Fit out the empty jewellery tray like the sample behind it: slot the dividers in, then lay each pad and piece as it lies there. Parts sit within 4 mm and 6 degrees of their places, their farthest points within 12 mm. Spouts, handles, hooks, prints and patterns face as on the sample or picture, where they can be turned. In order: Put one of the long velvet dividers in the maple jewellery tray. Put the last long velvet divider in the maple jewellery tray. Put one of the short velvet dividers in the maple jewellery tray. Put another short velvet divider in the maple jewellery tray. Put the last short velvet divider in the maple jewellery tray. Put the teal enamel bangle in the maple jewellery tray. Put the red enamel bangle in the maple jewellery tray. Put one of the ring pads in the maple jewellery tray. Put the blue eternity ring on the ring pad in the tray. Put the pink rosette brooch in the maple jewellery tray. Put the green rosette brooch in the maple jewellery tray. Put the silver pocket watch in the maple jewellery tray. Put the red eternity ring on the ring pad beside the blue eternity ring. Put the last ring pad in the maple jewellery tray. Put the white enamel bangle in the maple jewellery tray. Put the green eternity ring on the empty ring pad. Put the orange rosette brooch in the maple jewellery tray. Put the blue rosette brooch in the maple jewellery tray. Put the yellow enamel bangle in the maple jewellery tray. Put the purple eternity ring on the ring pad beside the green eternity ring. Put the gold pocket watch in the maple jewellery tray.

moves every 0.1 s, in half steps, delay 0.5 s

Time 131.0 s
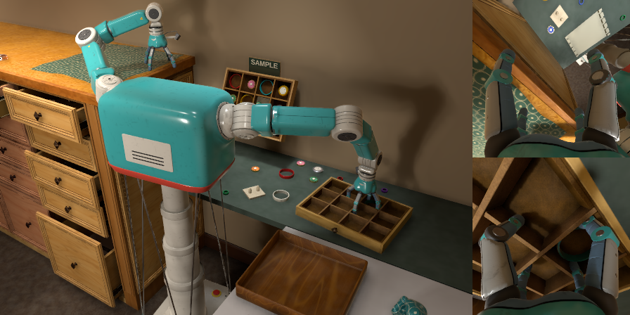C530 R620749584501600501576500435102t500441623i556500624m500556624r442500623e584644548 L417641698501600500590499456126t500573623i573500623m500427623r427500623e350614686

R500476500i502500500m500503499
R498458501501498498500m500503499
R482446511501490498500
R466448525500480500500
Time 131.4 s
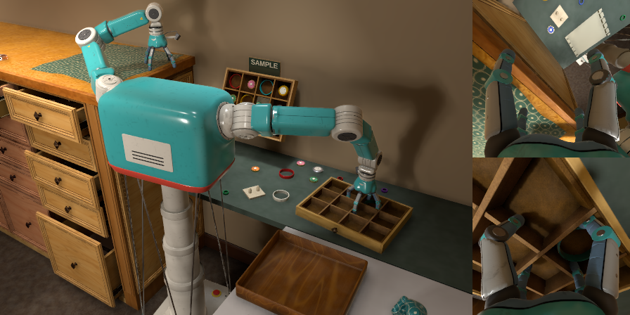C530 R620749584501600501576500435102t500441623i557500623m500556624r442500623e584644548 L417641698501600500590499456126t500573623i573500623m500427623r427500623e350614686

R453464539500470500500t500501500
R447480545500464500500
R443490546499464502500
R440496547499464502500
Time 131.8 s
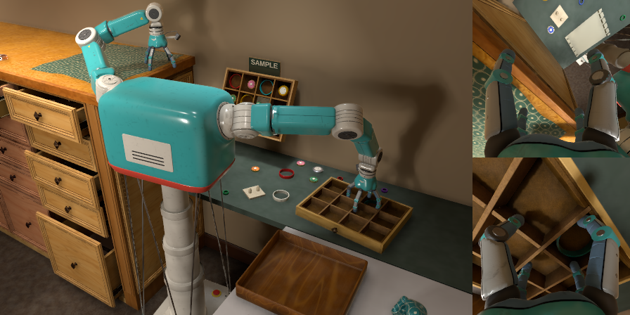C530 R620744585501600501577499436104t500441623i558500624m500559623r441500623e583639545 L417641698501600500590499456126t500573623i573500623m500427623r427500623e350614686

R440498547500464500500e504500528
R443496546500462500500
R443496546500462500500
R441498545500464500500
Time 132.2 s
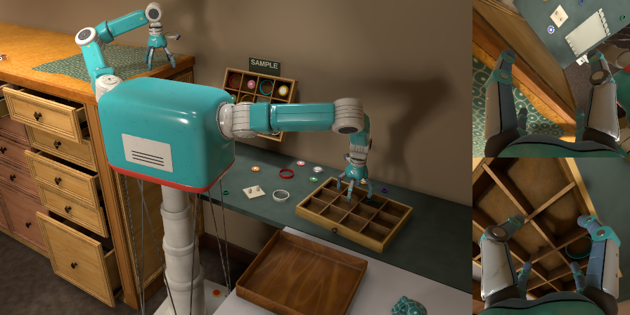C530 R609737594501600501590499456104t500441623i558500624m500559623r441500623e583636545 L416641698501600500590499456126t500573623i573500623m500427623r427500623e350614686

R441498545500464500500
R443498546500464500500
R443498546500464500500
R441496545500462500500
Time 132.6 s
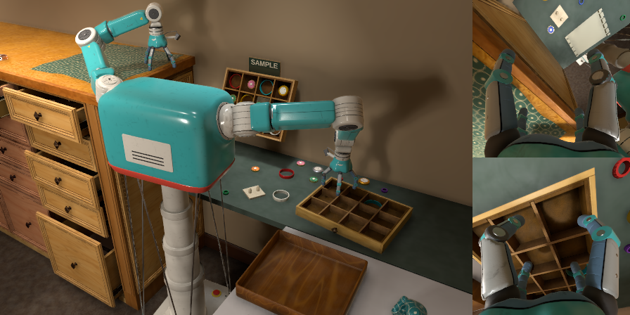C530 R597737604501600500598499482104t500442623i558500624m500559623r441500623e584637551 L416641698501600500590499456126t500573623i573500623m500427623r427500623e350614686

R441496545499462502500
R443498546499464502500
R443498546500464500500e495510553
R443498546500464500500e495508553
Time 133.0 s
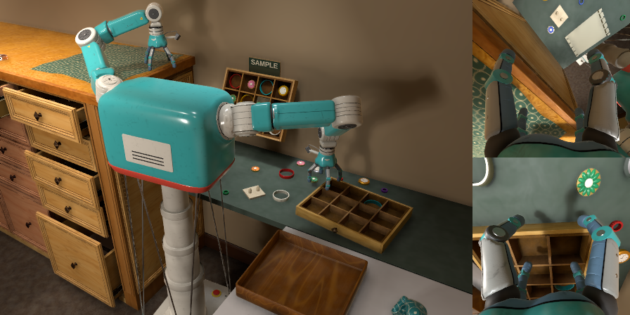C530 R584737615501600500600499510104t500442623i558500624m500559623r441500623e585639559 L416641698501600500590499456126t500573623i573500623m500427623r427500623e350614686

R441500545500464500500e490514555
R443504544500464500500e488518557
R448510541502466501500e487516552
R455520535502472501500
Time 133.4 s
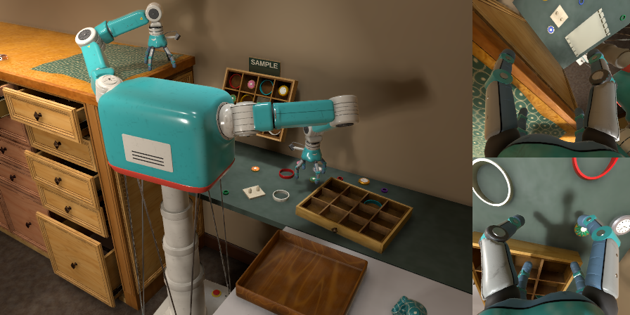C530 R571737625500600500593500537104t500442623i558500624m500559623r441500623e584642569 L417641698501600500590499456126t500573623i573500623m500427623r427500623e350614686

R468526524500482500500
R482528511500490500500
R493518504
hold
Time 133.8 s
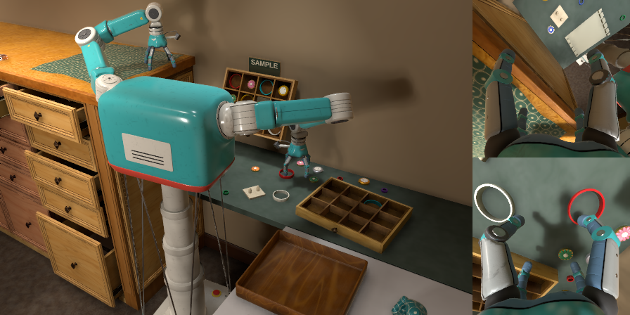C530 R559738635500600500579500561104t500442623i558500624m500559623r441500623e582646581 L416641698501600500590499456126t500573623i573500623m500427623r427500623e350614686

R501498498500500500500
R501498498
hold
hold
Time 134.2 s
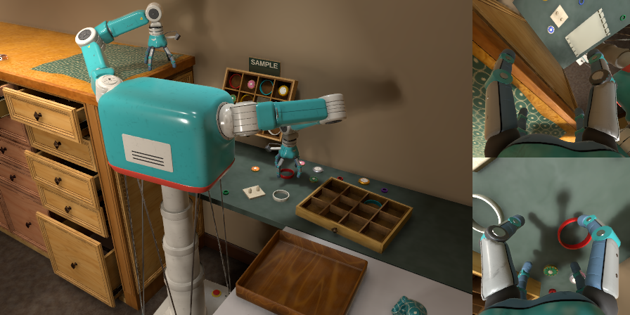C530 R553744640500600500571500570104t500442623i558500624m500559623r441500623e580649587 L416641699501600500590499456126t500573623i573500623m500427623r427500623e350614686

hold
R502514499t500496500i504500500m500503500r496500500
R504532499
R502534499
R500526500
R499512498m500501500
R499502498
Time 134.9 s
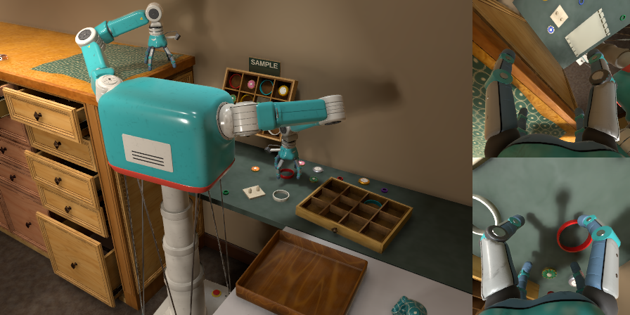C530 R553745640500600500571500571104t500442623i558500624m500559623r441500623e579651587 L416641698501600500590499456126t500573623i573500623m500427623r427500623e350614686

hold
hold
Rt500505500i497500500m500495500r503500500
Rt500506500i496500500r504500500
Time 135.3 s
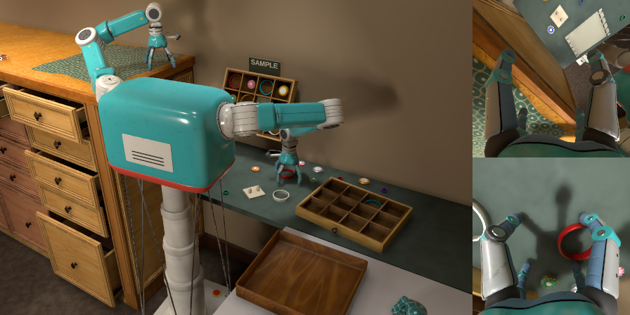C530 R554752640500600500571500571110t500438623i562500624m500562623r438500623e579655588 L417641698501600500590499456126t500573623i573500623m500427623r427500623e350614686

Rm500495500r504500500
Ri496500500m500495500r504500500
Rt500501500i496500500r504500500
Rt500501500i496500500r504500500
Rt500502500
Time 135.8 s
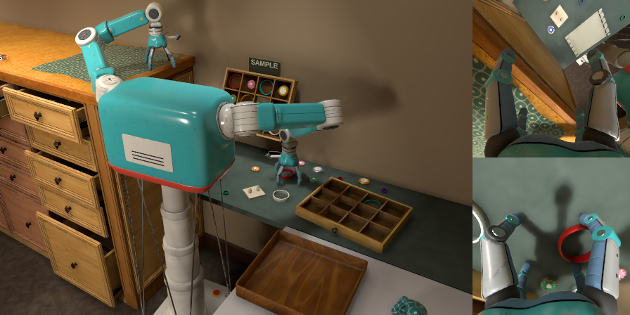C530 R554752640500600500571500571104t500441623i560500624m500559623r440500623e579655588 L416641698501600500590499456126t500573623i573500623m500427623r427500623e350614686

Rt500501500i497500500m500494500r504500500
Rt500504501i491500501m500489501r509500501
Rt500508501i485500500m500484500r514500500
Rm500485500
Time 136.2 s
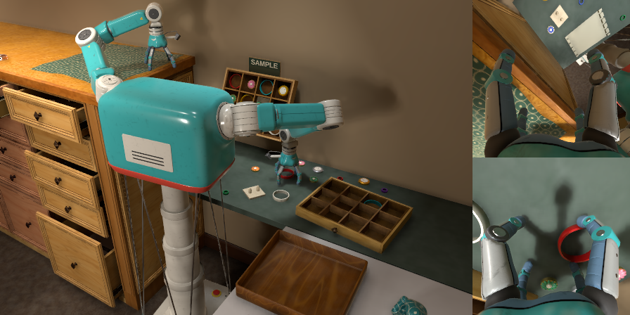C530 R554752640500600500571500571098t500444623i556500623m500555623r444500623e579655588 L416641698501600500590499456126t500573623i573500623m500427623r427500623e350614686

Rt500498499i499500499m500502500r494500499
Rt500495499
Rm500502500
Ri498500500
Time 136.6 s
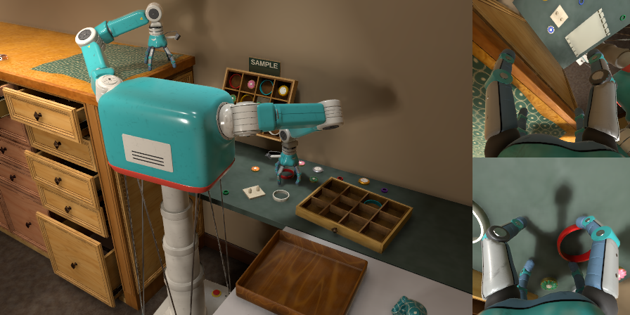C530 R554752640500600500571500571091t500448624i555500624m500552623r452500624e579655588 L416641698501600500590499456126t500573623i573500623m500427623r427500623e350614686

R500496500r498500500
R500482500i497500501
R501464498
R507444492m500498500
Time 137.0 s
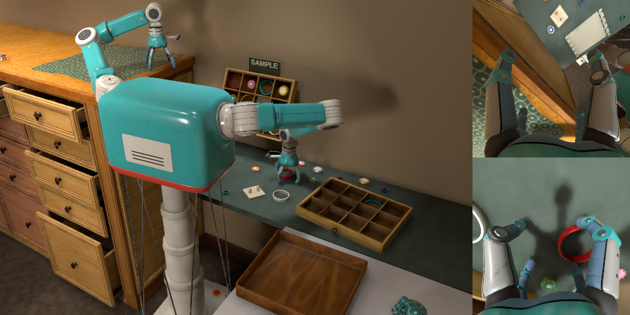C530 R554752640500600500571500571095t500447623i555500623m500555623r448500623e579655588 L416641698501600500590499456126t500573623i573500623m500427623r427500623e350614686

R520430483500498500500e516448467
R542438464i497500500e519446447
R564458446500498500500m500497500
R575480436499496502500
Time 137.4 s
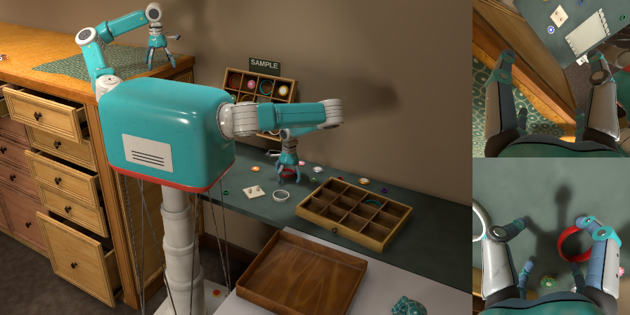C530 R554749640500600500571500571096t500446623i555500623m500556623r446500623e579653588 L417641698501600500590499456126t500573623i573500623m500427623r427500623e350614686

R578492433
R578496433500496500500m500496500
R578498433500496500500
R580498434500496500500
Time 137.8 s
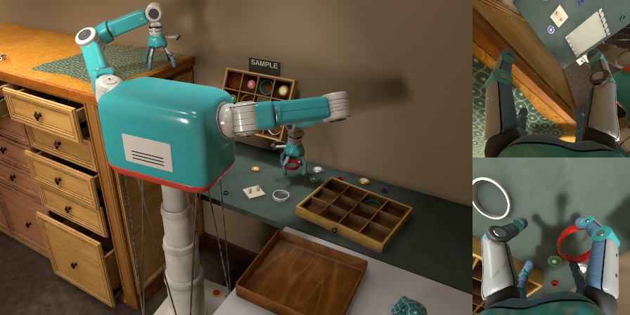C530 R563737633500600500570500571096t500446623i554500623m500556623r446500623e583643577 L416641698501600500590499456126t500573623i573500623m500427623r427500623e350614686

R580498434500496500500i497500500
R574500438
R566502444501496498500e496488470
R550508456i496500500m500496500
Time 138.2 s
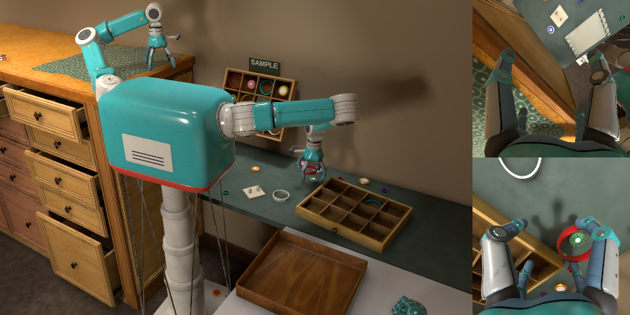C530 R580736619499600500568500574095t500446623i554500623m500555623r446500623e585639561 L416641698501600500590499456126t500573623i573500623m500427623r427500623e350614686

R534510470500498500500m500496501
R517508484
R506502493
R500500500m500495500
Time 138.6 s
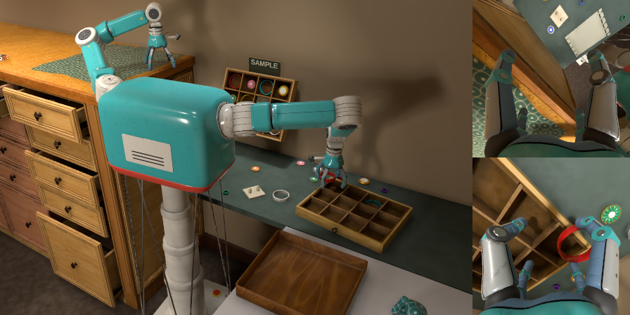C530 R596736605500600500565500576095t500446623i555500623m500555623r446500623e584637551 L417641698501600500590499456126t500573623i573500623m500427623r427500623e350614686

Rm500495500
R498498499i496500501
hold
hold
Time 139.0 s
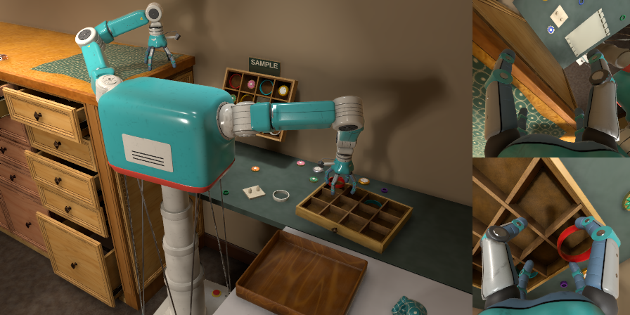C530 R601738601500600500565500576095t500446623i554500623m500555623r446500623e584637550 L417641698501600500590499456126t500573623i573500623m500427623r427500623e350614686

hold
R500500500
R499502504i495500500
R499506504
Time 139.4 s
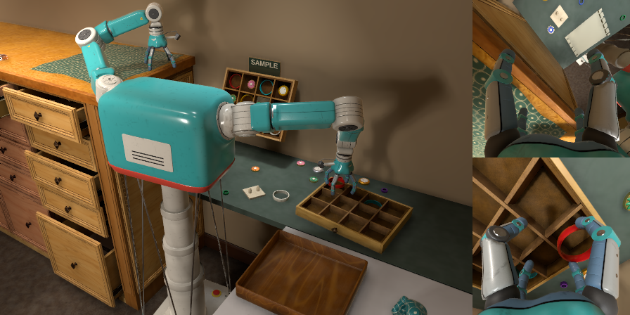C530 R601739601500600500565500576094t500446623i555500623m500554623r446500623e584637550 L417641698501600500590499456126t500573623i573500623m500427623r427500623e350614686

R500508500
R499508498i495500500
R498508499
R498510499
R501510498
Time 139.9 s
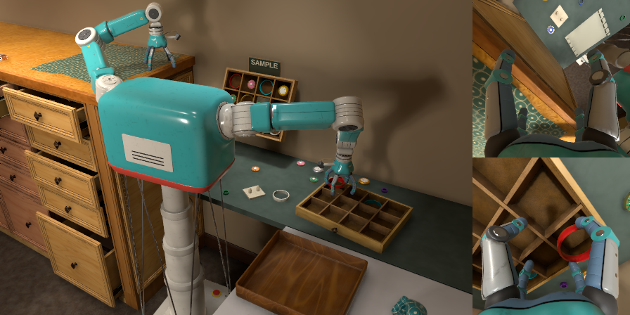C530 R601739601500600500565500576094t500446623i554500623m500554623r446500623e584638551 L417641698501600500590499456126t500573623i573500623m500427623r427500623e350614686

R501508498
R498508499m500495500
R498508499i495500500
R500508500
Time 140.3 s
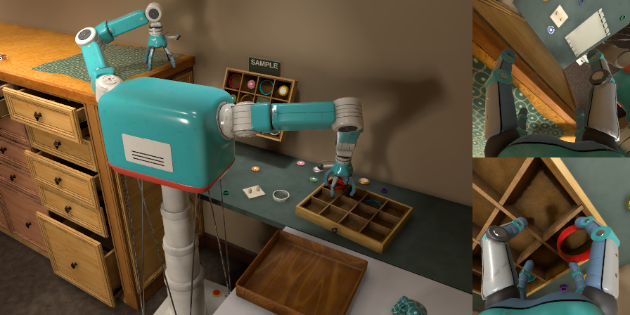C530 R601742602500600500565500576095t500446623i554500623m500554623r446500623e584639552 L416641698501600500590499456126t500573623i573500623m500427623r427500623e350614686

R501508498m500495501
R499510498
R499510498
R500508500m500494500
